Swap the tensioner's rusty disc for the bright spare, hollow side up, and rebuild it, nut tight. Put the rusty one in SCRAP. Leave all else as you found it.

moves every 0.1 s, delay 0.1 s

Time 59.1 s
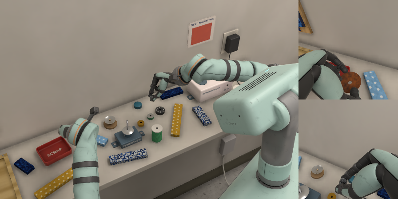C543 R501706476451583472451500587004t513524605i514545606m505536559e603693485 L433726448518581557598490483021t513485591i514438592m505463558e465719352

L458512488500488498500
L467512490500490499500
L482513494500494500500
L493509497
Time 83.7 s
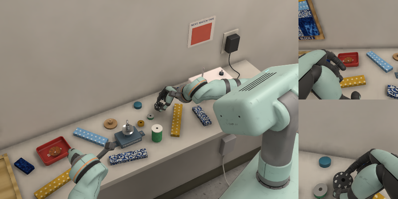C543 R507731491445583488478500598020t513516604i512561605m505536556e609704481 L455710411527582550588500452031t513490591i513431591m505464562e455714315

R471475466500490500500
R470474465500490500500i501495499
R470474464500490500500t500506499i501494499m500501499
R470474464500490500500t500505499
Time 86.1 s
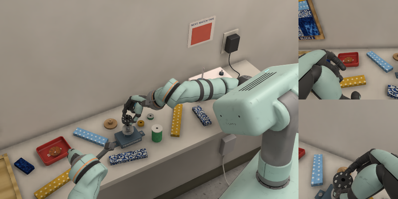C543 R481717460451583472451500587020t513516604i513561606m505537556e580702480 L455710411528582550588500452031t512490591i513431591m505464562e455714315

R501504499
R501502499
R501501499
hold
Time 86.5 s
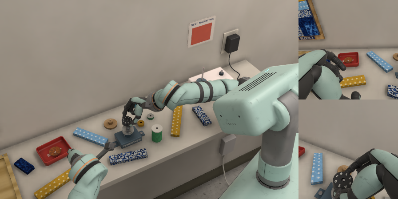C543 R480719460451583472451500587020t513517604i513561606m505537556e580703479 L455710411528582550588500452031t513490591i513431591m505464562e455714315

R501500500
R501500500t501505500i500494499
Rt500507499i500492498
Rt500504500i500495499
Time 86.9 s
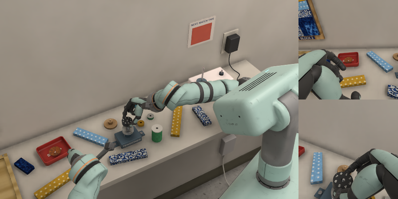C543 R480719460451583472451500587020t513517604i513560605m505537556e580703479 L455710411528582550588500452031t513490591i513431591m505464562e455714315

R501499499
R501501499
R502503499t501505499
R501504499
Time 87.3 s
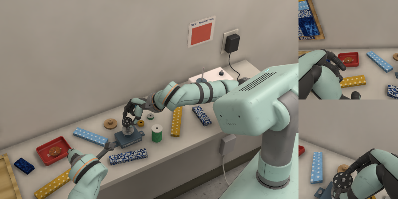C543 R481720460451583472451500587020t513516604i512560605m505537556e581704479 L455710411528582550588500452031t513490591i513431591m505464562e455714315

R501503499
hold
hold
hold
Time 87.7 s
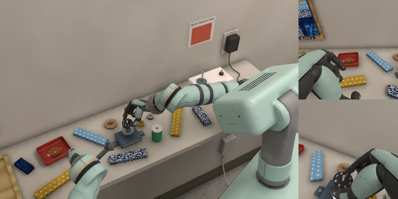C543 R481722460451583472451500587020t514517604i512561605m505537556e581705479 L455710411528582550588500452031t513490591i513431591m505464562e455714315

Rt499502500i500498500
Rt500499500i500499500
Ri500501500
Rt500498500i500502500
Rt500498500i500502500
Rt500497500i500503500
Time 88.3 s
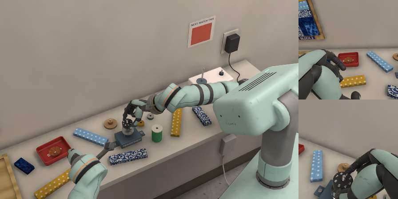C543 R481721460451583472451500587022t514515604i512563605m505537556e581705479 L455710411528582550588500452031t513490591i513431591m505464562e455714315

Rt500494500i500507500m500499503
R501498500m500499504
Rt499496500m500500505
Rm500500504
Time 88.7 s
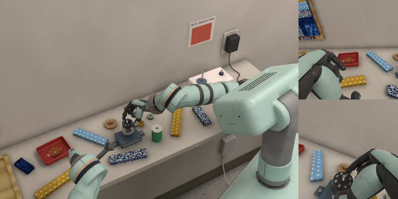C543 R481721460451583472451500587030t513510604i512569605m505536559e581705479 L455710411528582550588500452031t513490591i513431591m505464562e455714315

hold
hold
Rm500500501
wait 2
R504491501
R508483503
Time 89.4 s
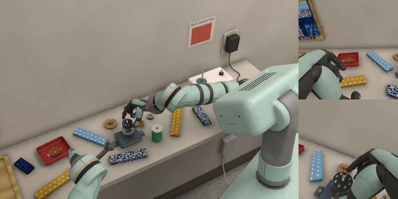C543 R481721460451583472451500587032t513509604i512570605m505537562e581704479 L455710411528582550588500452031t513490591i513431591m505464562e455714315

R514481509502498498500
R519484514504497494500
R515496514507495490500
R508507513509494488500
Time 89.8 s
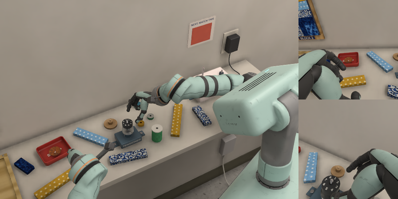C543 R487715465457587474448499585032t513509604i512570605m505537562e585697482 L455710411528582550588500452031t513490591i513431591m505464562e455714315

R504513512510493486500
R503513512510493485500
R503513512510493486500
R504513511510493486500
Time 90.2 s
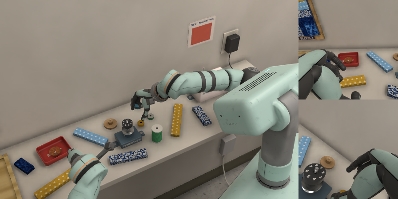C543 R489721471478596485439499579032t513509604i512570605m505537562e583694483 L455710411528582550588500452031t512490591i513431591m505464562e455714315

R504514511510494487500
R503514510509494488500
R503515506507496492500
R502515503504498496500
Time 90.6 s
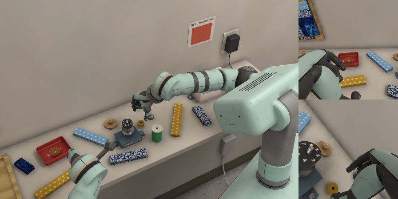C543 R491728476498600498432500573032t513509604i512570605m505537562e579694482 L455710411528582550588500452031t513490591i513431591m505464562e455714315

R501509501
hold
R501499499500500500500
hold
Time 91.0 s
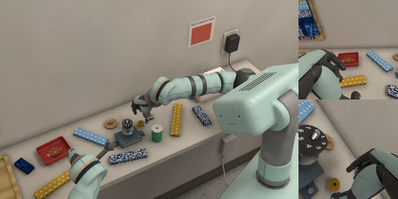C543 R491732477500600500431500572032t513509604i512570605m505537562e579695481 L455710411528582550588500452031t513490591i513431591m505464562e455714315

Rt500503500i501498500
R501502500
R501507500t500507500i501494500m500500499
R501512500t500503500i500497500m499500500
R501514500t500504500i500496500m500500499
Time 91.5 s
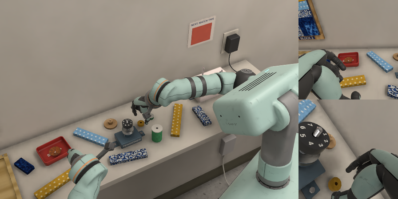C543 R491735477500600500431500572025t513514604i513565605m505537562e579697481 L455710411528582550588500452031t513490591i513431591m505464562e455714315

R501512499t500500501i499500500m500500501
R501508499t500499500
R501503499t500499500
R501500499
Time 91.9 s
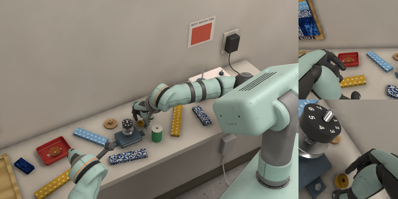C543 R491740477500600500431500572025t513514605i512565605m505536562e580700480 L455710411528582550588500452031t513490591i513431591m505464562e455714315

hold
hold
Rt500505500i501494500
hold
Rt500505500i500494500
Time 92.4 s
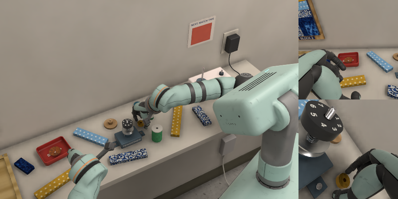C543 R491740477500600500431500572020t513516605i513562606m505537563e580700480 L455710411528582550588500452031t513490591i513431591m505464562e455714315

Rt500505500i500494500
Rt500504500i500495500
Rt500504500i500494500
Rt500505500i500494500
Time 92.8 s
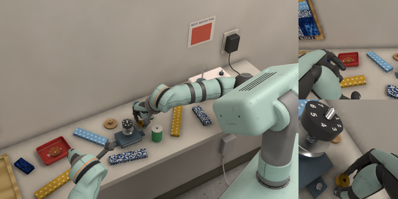C543 R491740477500600500431500572013t513521605i513556606m505537563e580700480 L455710411528582550588500452031t513490591i513431591m505464562e455714315

Rt500502500i500496500
Rt500504499i501496499m500500499
Rt500508498i501492497m500500498
Rt501512497i502489496m500500497
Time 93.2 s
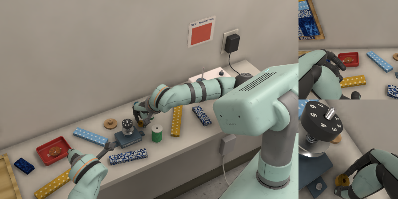C543 R491740477500600500431500572012t513521605i513554606m505537562e580700480 L455710411528582550588500452031t513490591i513431591m505464562e455714315

hold
R501495499t501513497i502489497m500500497
R501489499i501489497
R501485499m500500497
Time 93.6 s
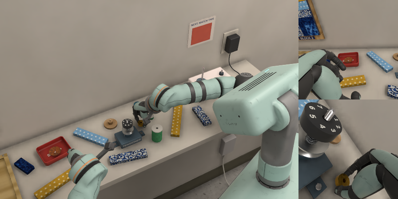C543 R491738477500600500431500572011t513522605i513554605m505537559e580699481 L455710411528582550588500452031t513490591i513431591m505464562e455714315

R501484499
R501487500
Rt501512497m500500497
hold
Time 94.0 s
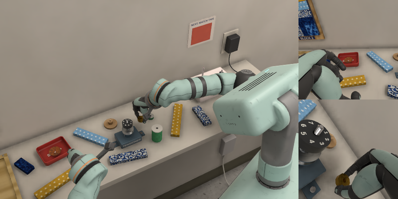C543 R491734477500600500431500572011t513522605i513554605m505537556e579696481 L455710411528582550588500452031t513490591i513431591m505464562e455714315

hold
R501498499m500501498
R501497499
R500494498500497500500
R499489497500494500500
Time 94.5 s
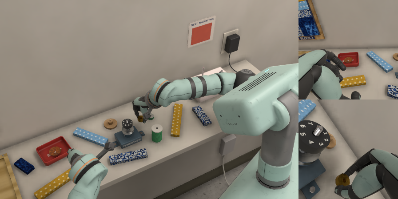C543 R491733477500600500430500571011t513522605i513554605m506538553e579696481 L455710411528582550588500452031t512490591i513431591m505464562e455714315

R498482496500490500500
R498477494500487500500
R497475493500484500500
R496475492500483500500
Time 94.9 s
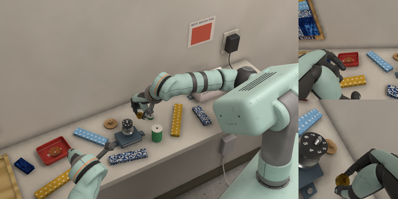C543 R489724475500600500417500556011t513522605i513554605m506538553e580692482 L455710411528582550588500452031t513490591i513431591m505464562e455714315

R496479492500483500500
R497484493500482500500
R497488493500482501500
R496491492499483501500
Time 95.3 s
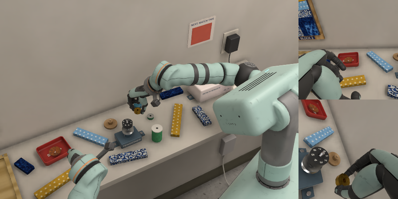C543 R488718472500600500407500536011t513522605i513554605m506538553e580690483 L455710411528582550588500452031t513490591i513431591m505464562e455714315

R496494492499483500500
R497494492500482500500
R497494493500482500500
R497494493500483500500
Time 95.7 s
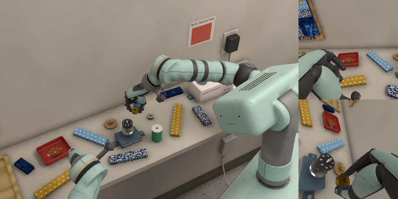C543 R486716469500600500400500509011t513522605i513554605m506538553e579690482 L455710411528582550588500452031t513490591i513431591m505464562e455714315

R496493492500483500500
R496493492500483500500
R497494493500483500500
R497494492500482501500
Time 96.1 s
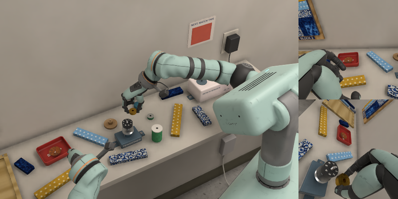C543 R484714466500600500401500483011t513522605i513554605m506538553e575690481 L455710411528582550588500452031t513490591i513431591m505464562e455714315

R496494492500482501500
R497494493500483500500
R497494492500483500500
R497494492500483500500
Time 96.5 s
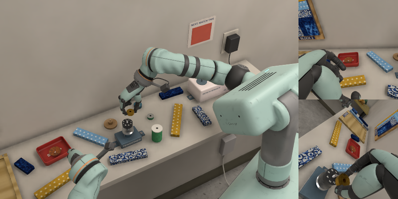C543 R482712463500600500409500458011t513522605i513554605m506538553e571690480 L455710411528582550588500452031t513490591i513431591m505464562e455714315

R496496493500484500500
R497498494500486500500
R499504495500490500500
R500510497500495500500
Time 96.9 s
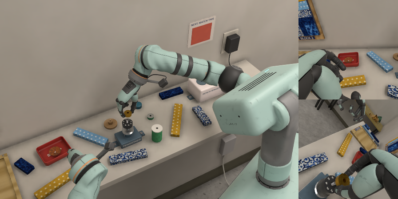C543 R480711460500600500421500438011t513522605i513554605m506538553e566690478 L455710411528582550588500452031t513490591i513431591m505464562e455714315

R501508499
hold
hold
hold
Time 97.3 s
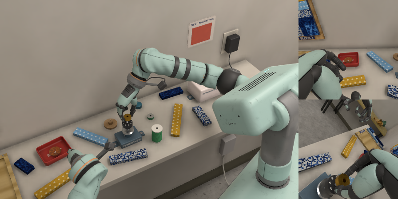C543 R480714460500600500423500436011t513522605i513554605m506538553e566692477 L455710411528582550588500452031t512490591i513431591m505464562e455714315

hold
hold
R501498500
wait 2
R501499499
R501500499
R501501500
hold
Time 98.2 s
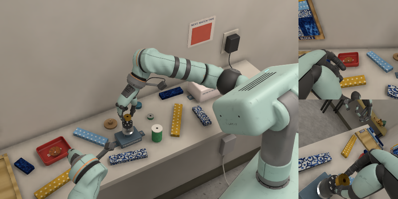C543 R480715460500600500423500436011t513522605i513554605m506538553e566692477 L455710411528582550588500452031t513490591i513431591m505464562e455714315

R501500499
hold
hold
R502499499
R502499500
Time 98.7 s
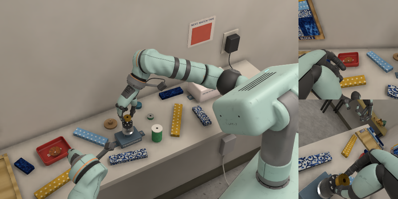C543 R480715460500600500423500436011t513522605i513554605m506538553e566693477 L455710411528582550588500452031t513490591i513431591m505464562e455714315

R501499501
R501500500
R501500499t500512497
R501500499
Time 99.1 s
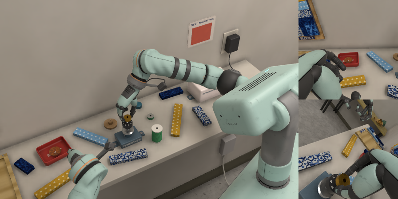C543 R480716460500600500423500436011t513522605i513554605m506538553e566693477 L455710411528582550588500452031t513490591i513431591m505464562e455714315

hold
hold
hold
R502501499
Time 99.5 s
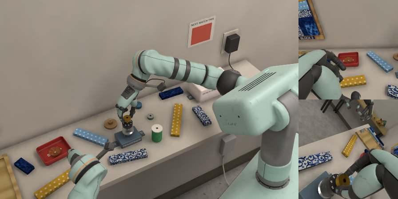C543 R480716460500600500423500436011t512523605i513554606m506538553e566693477 L455710411528582550588500452031t512490591i513431591m505464562e455714315

R502502499
R501501500
hold
hold
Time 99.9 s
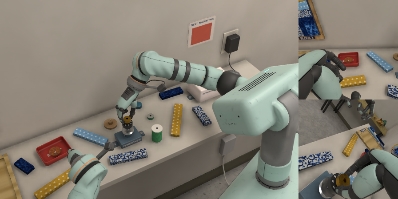C543 R480717460500600500423500436011t512523604i513554606m506538553e566694477 L455710411528582550588500452031t513490591i513431591m505464562e455714315

R502498500500505500500
R502499500500511500500
R502499500500518500500
R502498500500522500500
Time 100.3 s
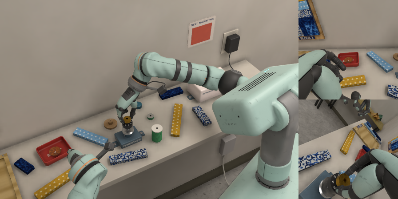C543 R480717460500600500414500449011t511523604i512555606m506538553e569694478 L455710411528582550588500452031t513490591i513431591m505464562e455714315

R502499500500520500500
R502499500500515500500
hold
R501498500500502500500t503510497
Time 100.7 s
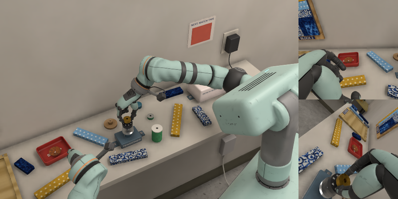C543 R480717460500600500405500469011t511523604i512555606m506538553e571693479 L455710411528582550588500452031t513490591i513431591m505464562e455714315

hold
hold
R502499499t501508498i501490497
Rt500503499i501497499
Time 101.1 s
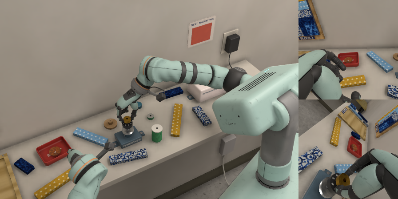C543 R480717460500600500405500469012t512523604i512555606m506538553e571693479 L455710411528582550588500452031t513490591i513431591m505464562e455714315

Rt499499500i500501500
Rt500498500i500501500
Rt500498500i500501500
Rt500497500i500502500
Rt500494500i500506499m500500501
Rt500490500i500511499m500499505
R501498500t500493500i500509499m500500505
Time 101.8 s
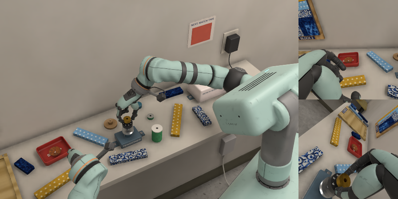C543 R480717460500600500405500469018t512518604i512560605m506538554e571693479 L455710411528582550588500452031t513490591i513431591m505464562e455714315

Ri500505500m500500505
Rt501499500m500500505
hold
Rm500499503
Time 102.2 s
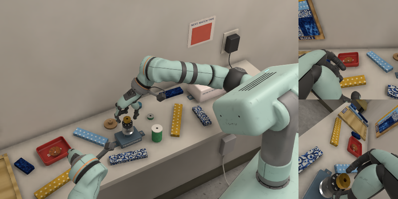C543 R480717460500600500405500469027t512512604i512567605m506537560e571693479 L455710411528582550588500452031t513490591i513431591m505464562e455714315

R498498498
R494498497
R492499497
R493499496
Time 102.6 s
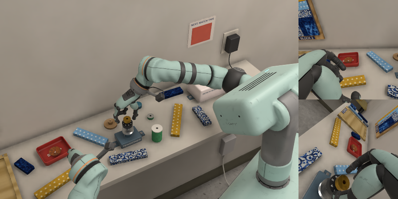C543 R478717459500600499405500469027t513512604i512567605m506536562e569692478 L455710411528582550588500452031t513490591i513431591m505464562e455714315

R496498493
R498498490501499501500
R495499489t501505500
R492499490500499500500t501507500
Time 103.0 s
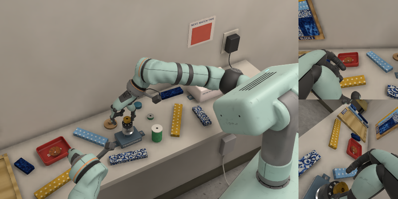C543 R476717456500600500405500468032t512507604i512567605m506536562e566692477 L455710411527582550588500452031t513490591i513431591m505464562e455714315

R489499494500498500500t500509500
R488499500500498500500t498510500
R490499506500498500500t495510500
R494499511t493506499
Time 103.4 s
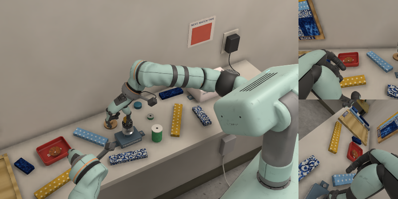C543 R472717454500600500406500466025t518514605i512567605m506536562e562692475 L455710411528582550588500452031t513490591i513431591m505464562e455714315

R500499512500498500500t492501499
R505499512t494498500
R509499509500498501500t496495500
R512499505t498493501
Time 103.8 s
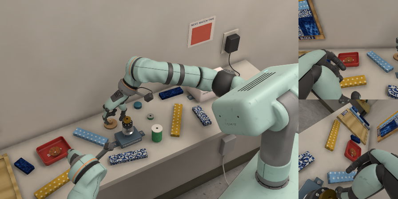C543 R471717459501600500407500464019t510520603i512567605m506536562e563692476 L455710411528582550588500452031t513490591i513431591m505464562e455714315

R513499500500499500500t500491501
R513499496500498500500t502491501
R510498491t504492501
R506498488500499500500t506495500
